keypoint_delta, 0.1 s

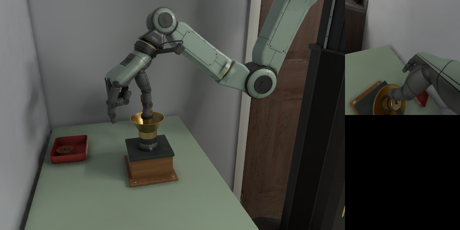R -118 302 741, 0 100 0, -82 0 -58, 46, tips 32 11 149, 20 102 150, 8 52 89, -13 48 80. Camera 504, 0 38 92, 100 0 0

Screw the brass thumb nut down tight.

R495501515496500498503500503t488505500i500499500m500500500r500500500
